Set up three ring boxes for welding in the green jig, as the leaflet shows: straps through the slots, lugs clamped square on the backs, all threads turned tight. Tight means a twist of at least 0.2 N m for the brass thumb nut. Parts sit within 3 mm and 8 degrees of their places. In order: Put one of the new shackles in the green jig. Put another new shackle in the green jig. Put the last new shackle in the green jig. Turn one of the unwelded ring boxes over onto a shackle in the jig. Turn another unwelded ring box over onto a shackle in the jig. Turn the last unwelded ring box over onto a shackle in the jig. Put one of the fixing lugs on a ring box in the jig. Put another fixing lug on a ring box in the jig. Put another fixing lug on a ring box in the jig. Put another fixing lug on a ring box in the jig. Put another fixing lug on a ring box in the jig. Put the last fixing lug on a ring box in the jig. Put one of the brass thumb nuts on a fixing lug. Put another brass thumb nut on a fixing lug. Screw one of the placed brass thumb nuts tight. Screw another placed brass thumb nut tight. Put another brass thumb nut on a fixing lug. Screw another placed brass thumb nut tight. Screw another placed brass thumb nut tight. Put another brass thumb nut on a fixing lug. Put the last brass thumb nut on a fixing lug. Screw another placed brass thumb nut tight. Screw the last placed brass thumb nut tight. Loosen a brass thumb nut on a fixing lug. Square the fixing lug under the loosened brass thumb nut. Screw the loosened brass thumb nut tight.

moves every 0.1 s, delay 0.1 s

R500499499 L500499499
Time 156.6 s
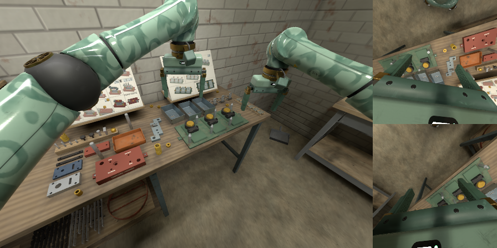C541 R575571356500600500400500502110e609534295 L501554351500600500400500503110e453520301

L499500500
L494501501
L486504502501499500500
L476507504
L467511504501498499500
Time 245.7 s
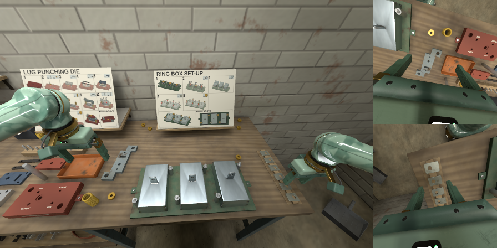C541 R609624308500600499400500495056e639552244 L419593313499600500400499494110e372550259

hold
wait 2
L500501500
L500502500
hold
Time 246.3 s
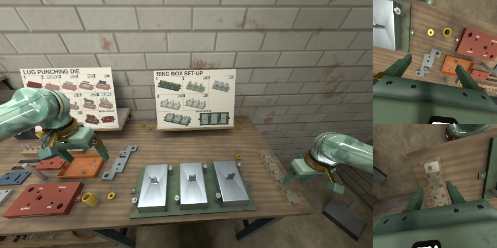C541 R609624308500600499400500495056e639552244 L419593313499600500400499494110e372550259

L500500500
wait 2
R500506493
R501515483501501500500
R501521478
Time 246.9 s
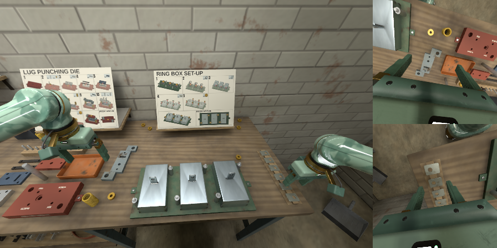C541 R609626306500600500400500495056e639551244 L419594313499600500400499494110e372550259

R500522479500501500500
R500521486
R500518494500501500500
R500512498
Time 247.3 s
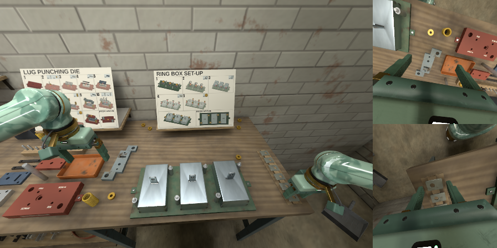C541 R610636298500600500400500496056e640547242 L419594313499600500400499494110e372550259

hold
hold
R500499500500500500460
R500499500500500500460
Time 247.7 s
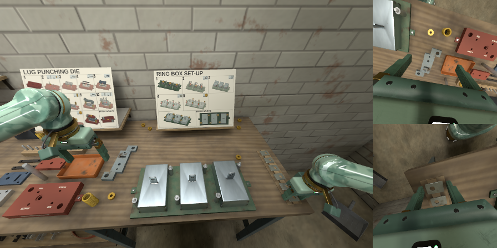C541 R610638298500600500400500497056e640549242 L419594313499600500400499494110e372550259

R500500500500500500460
R500500499500500500490
R500500499500500500490
R500500500500500500490
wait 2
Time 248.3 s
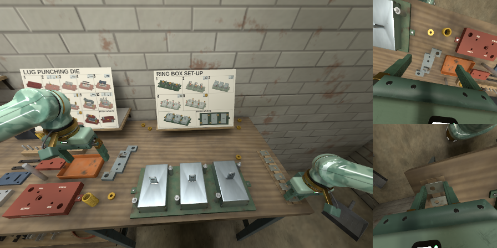C541 R610638298500600500400500497041e640549242 L419594313499600500400499494110e372550259

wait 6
R497488503
R494474507
R491460510
R487452512500499500500
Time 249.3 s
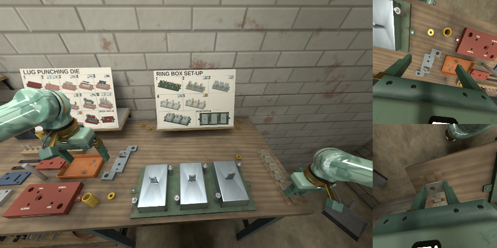C541 R608631300500600500400500497041e640547242 L419594313499600500400499494110e372550259

R482450512500495500500
R474454510500490500500
R461469504499479500500
R449486499499468500500
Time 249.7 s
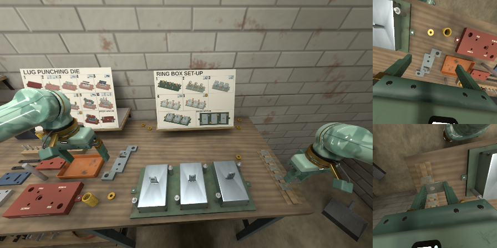C541 R598610305500600501401500486041e640548244 L419594313499600500400499494110e372550259

R443496497500462500500e478550533
R442499496500462500500e475543536
R442500494500462500500e471534539
R443500494500462500500e468527540
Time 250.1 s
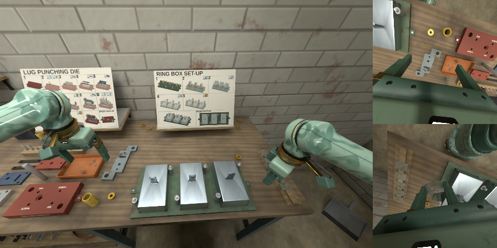C541 R574609303500600500423500436041e631567258 L419594313499600500400499494110e372550259

R442500494500461501500
R442500494500461501500e463513542
R443500494501462501500e462503542
R444500494500462501500e458501540
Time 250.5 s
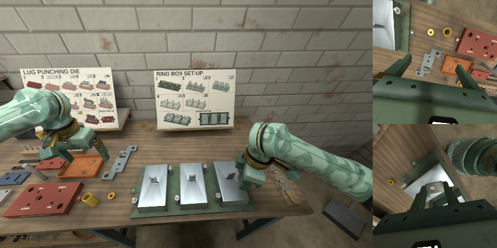C541 R549609301500600500472500404041e616576276 L419594313499600500400499494110e372550259

R443500494500462501500e453500537
R443500494500462501500e450498533
R443500493500462501500e447501527
R443500493500462501500e445501522
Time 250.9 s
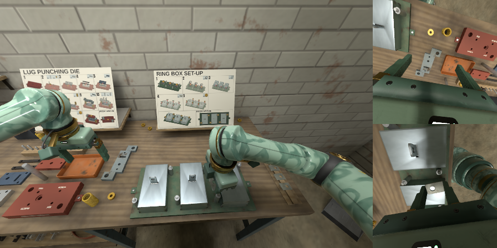C541 R524610299501600500530500405041e596575293 L419594313499600500400499494110e372550259

R443500494500462501500e445500516
R442500494500462501500e444500511
R442501494500462502500e444502505
R442501494500462502500e444502500
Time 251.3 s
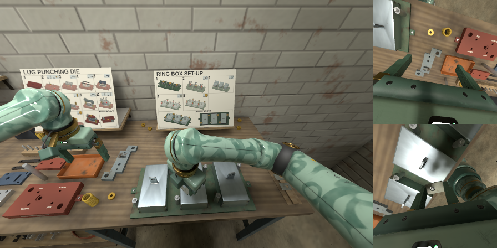C541 R500610296501600500577499437041e571575301 L419594313499600500400499494110e372550259

R443500494500462501500e445499496
R442500494500463501500e445499491
R443500493500468502500e448497489
R447500493500475502500e452498485
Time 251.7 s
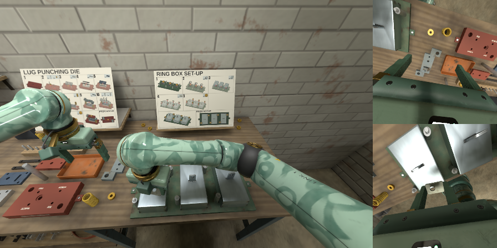C541 R475610294502600500599498488041e546574300 L419594313499600500400499494110e372550259

R459500494500486502500e464496487
R470500495e476493492
R485500498e489495497
hold
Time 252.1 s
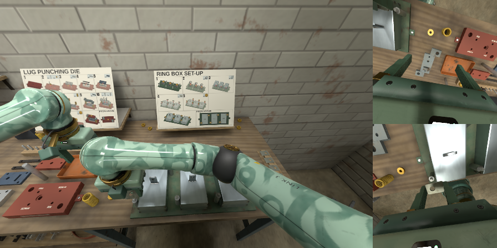C541 R459610292501600501600499507041e529571295 L419594313499600500400499494110e372550259

R500500500
hold
R500502499
R500512500
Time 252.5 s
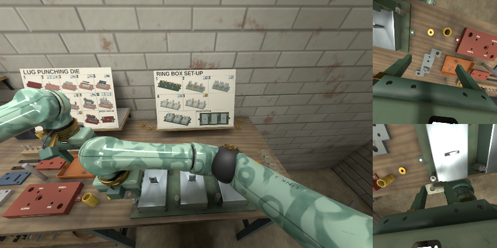C541 R458610292500600500600500506041e529570295 L419594313499600500400499494110e372550259

R500521501
R500523501
R500519500
R500514500
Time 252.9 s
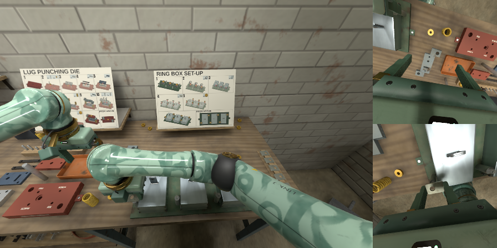C541 R458619292500600500600500506041e529575292 L419594313499600500400499494110e372550259

R500510500
R500508499
R501508499
hold
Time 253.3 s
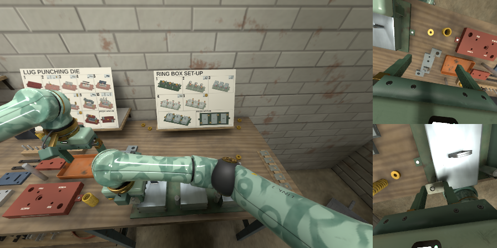C541 R458624292500600500600500506041e529578291 L419594313499600500400499494110e372550259

R500501500
hold
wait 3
R500500500500500500513
hold
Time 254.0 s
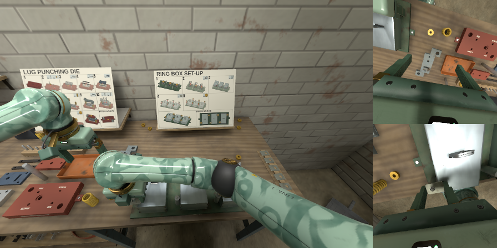C541 R458625292500600500600500506041e530579290 L419594313499600500400499494110e372550259

hold
hold
R501492499
R501479499
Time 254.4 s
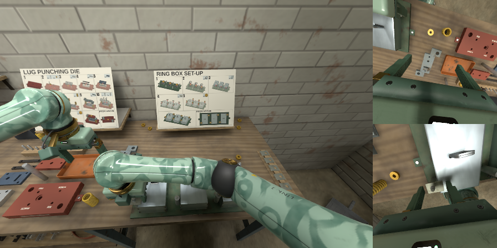C541 R458624292500600500600500506054e529579290 L419594313499600500400499494110e372550259

R506468500
R515460501e511477519
R531467502500500500503e526481522
R548484503e543491521
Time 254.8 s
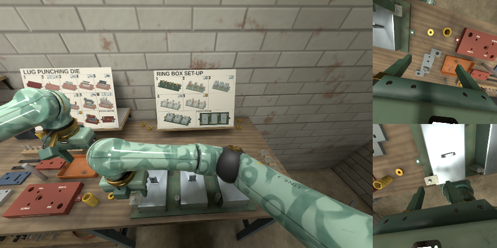C541 R463610292499600500600501506055e532572296 L419594313499600500400499494110e372550259

R558496504e553499517
R560500503e556501512
R560501503e558500507
R561501503e559500502
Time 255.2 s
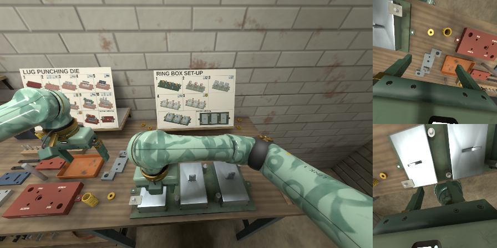C541 R486608294498600501600502506057e553570303 L419594313499600500400499494110e372550259

R561501503e560500496
R560501503e559500491
R561501504e560500485
R560501504e560500479
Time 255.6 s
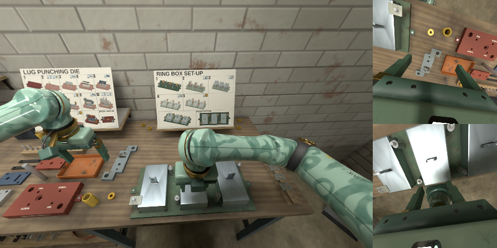C541 R512608295498600501600501506057e579571301 L419594313499600500400499494110e372550259

R560501503e559499473
R561501503e558498467
R560501503e554496462
R560500504e551493456
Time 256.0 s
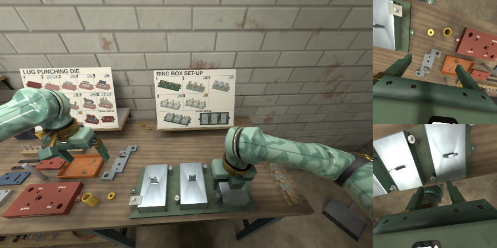C541 R538608297499600500600501506057e605571290 L419593313499600500400499494110e372550259

R560500504e547490453
R560501503
R560501503
R560501504
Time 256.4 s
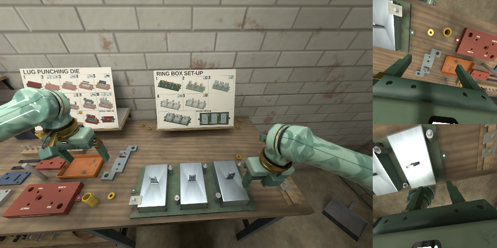C541 R564608298499600500600501506057e626567269 L419594313499600500400499494110e372550259

R560501503
R559500503
R560500504
R559501504
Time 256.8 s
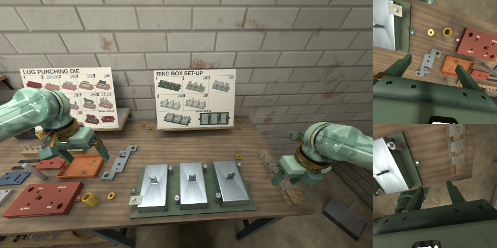C541 R589608300499600500600501506057e638551249 L419594313499600500400499494110e372550259

R551511503
R536528502
R520537501
R508535500
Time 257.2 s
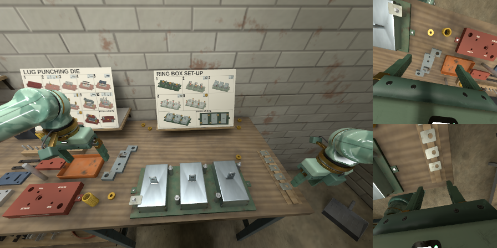C541 R609616301500600500600500506057e641537241 L419594313499600500400499494110e372550259

R500523499
R498510499
hold
hold
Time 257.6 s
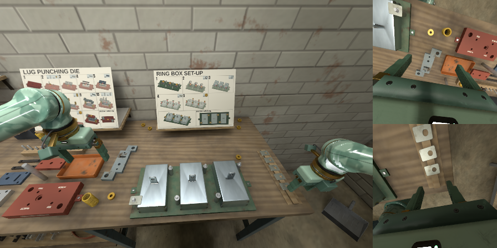C541 R610624301500600500600500506057e640542242 L419594313499600500400499494110e372550259

R499509508
R498519516
R498523518
R498522515
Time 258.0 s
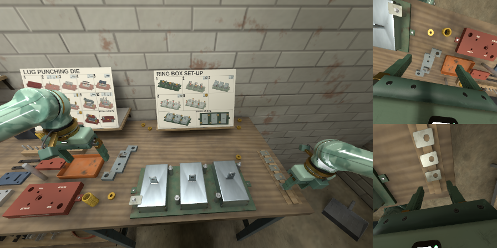C541 R609630305499600500600501506057e640548244 L419594313499600500400499494110e372550259

R499519508
R500516503
R500509500
hold
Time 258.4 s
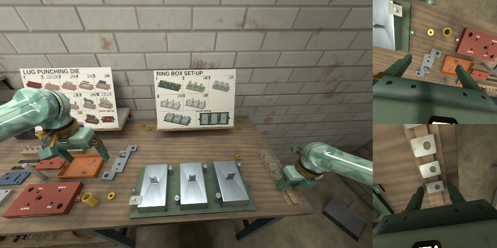C541 R609638309500600500600500506057e638557247 L419594313499600500400499494110e372550259

hold
R500499499500500500460
R500499500500500500460
R500500500500500500460
R500500500500500500490
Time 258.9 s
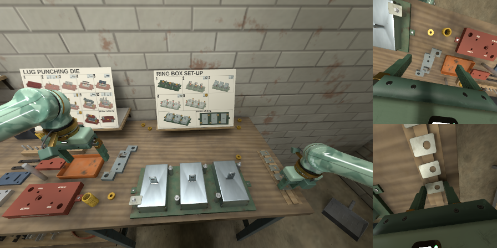C541 R609638309500600500600500506041e637557247 L419594313499600500400499494110e372550259

R500500499500500500490
R500500499500500500490
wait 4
R500486500
R500471500
R500457500
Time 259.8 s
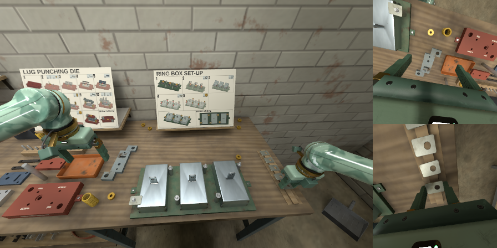C541 R609634308500600500600500506041e638556247 L419594313499600500400499494110e372550259

R498448500
R490447501
R478453503
R462470505
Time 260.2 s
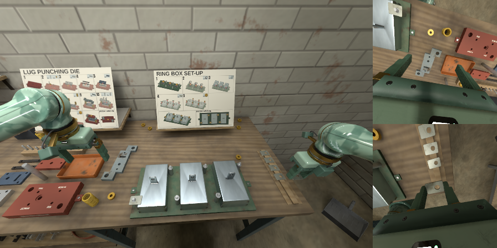C541 R606613309500600500600500506041e640547246 L419594313499600500400499494110e372550259

R448488506
R442498507
R441501507
R441501507
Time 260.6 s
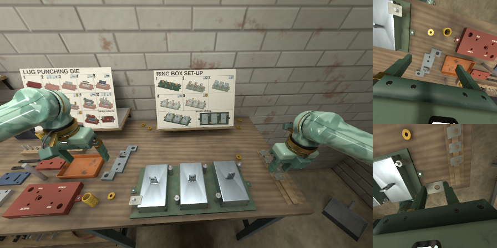C541 R584608311500600500600500506041e634558257 L419594313499600500400499494110e372550259

R441500506
R441500506
R442501506
R442501506
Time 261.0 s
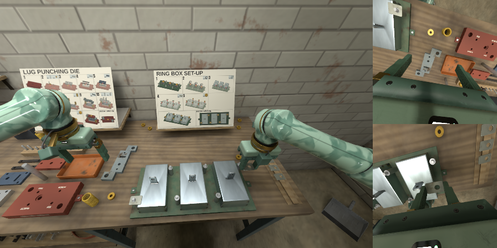C541 R558609315500600500600500506041e621567276 L419594313499600500400499494110e372550259

R443501506
R442500506
R442500506
R442501506e448505524
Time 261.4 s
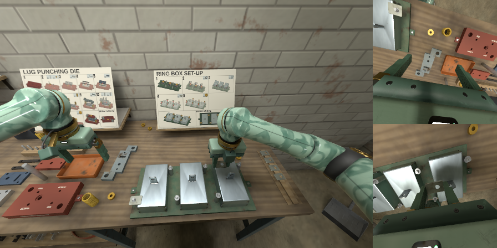C541 R533609318500600500600500506041e602569292 L419594313499600500400499494110e372550259

R441501506e445505519
R441501506e445503515
R442501506e445501511
R444501506e445501506
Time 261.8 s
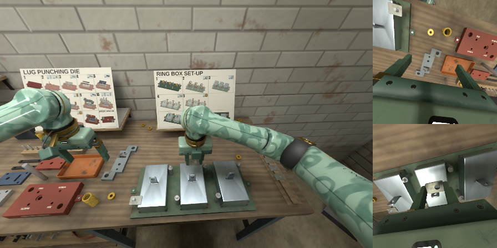C541 R508610321501600499600499506041e578570302 L419594313499600500400499494110e372550259

R446500506501500501500e447500502
R456501504e457500499
R469501503e470501497
R485500502
